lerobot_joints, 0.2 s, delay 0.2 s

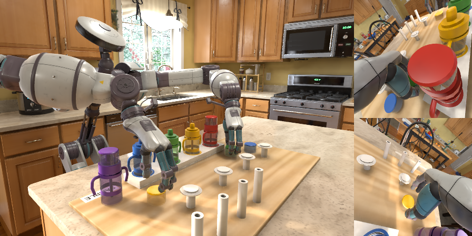R joints 141 55 -116 111 63 -64 73, 778 -264 82, 0 -1 -100, 99 -16 0, 71, tips 21 12 153, 34 103 155, 9 104 154. L joints 129 57 -105 106 88 -45 8, 752 192 43, 0 0 -100, -73 68 0, 44, tips 22 -25 153, 33 -90 154, 9 -90 154. Torso joints 405. Base. Camera 1218 -667 373, -65 73 -21, 74 67 0
{"right_j1.pos": 141.2, "right_j2.pos": 55.1, "right_j3.pos": -115.7, "right_j4.pos": 110.6, "right_j5.pos": 62.6, "right_j6.pos": -63.7, "right_j7.pos": 72.9, "right_grip.pos": 59, "right_thumb_x.pos": 20.9, "right_thumb_y.pos": 12.4, "right_thumb_z.pos": 153.5, "right_index_x.pos": 33.6, "right_index_y.pos": 103.3, "right_index_z.pos": 155.1, "right_middle_x.pos": 8.8, "right_middle_y.pos": 103.5, "right_middle_z.pos": 154.1, "left_j1.pos": 129.3, "left_j2.pos": 56.5, "left_j3.pos": -105.5, "left_j4.pos": 106.4, "left_j5.pos": 88.1, "left_j6.pos": -44.7, "left_j7.pos": 8.0, "left_grip.pos": 37, "left_thumb_x.pos": 21.7, "left_thumb_y.pos": -25.4, "left_thumb_z.pos": 152.8, "left_index_x.pos": 33.5, "left_index_y.pos": -90.4, "left_index_z.pos": 154.3, "left_middle_x.pos": 9.1, "left_middle_y.pos": -90.2, "left_middle_z.pos": 154.1, "t1.pos": 404.5, "forward.pos": 0.0, "left.pos": 0.0, "turn_left.pos": 0.0}

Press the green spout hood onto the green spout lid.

{"right_j1.pos": 141.2, "right_j2.pos": 55.2, "right_j3.pos": -115.7, "right_j4.pos": 110.6, "right_j5.pos": 62.5, "right_j6.pos": -63.7, "right_j7.pos": 72.9, "right_grip.pos": 60, "right_thumb_x.pos": 20.8, "right_thumb_y.pos": 11.7, "right_thumb_z.pos": 153.6, "right_index_x.pos": 33.6, "right_index_y.pos": 103.5, "right_index_z.pos": 155.1, "right_middle_x.pos": 8.8, "right_middle_y.pos": 103.6, "right_middle_z.pos": 154.0, "left_j1.pos": 132.1, "left_j2.pos": 56.7, "left_j3.pos": -105.5, "left_j4.pos": 107.1, "left_j5.pos": 89.0, "left_j6.pos": -46.5, "left_j7.pos": 10.4, "left_grip.pos": 23, "left_thumb_x.pos": 24.8, "left_thumb_y.pos": -61.6, "left_thumb_z.pos": 142.7, "left_index_x.pos": 31.6, "left_index_y.pos": -71.1, "left_index_z.pos": 149.4, "left_middle_x.pos": 8.6, "left_middle_y.pos": -71.5, "left_middle_z.pos": 148.0, "t1.pos": 405.1, "forward.pos": 0.0, "left.pos": -0.1, "turn_left.pos": 0.0}
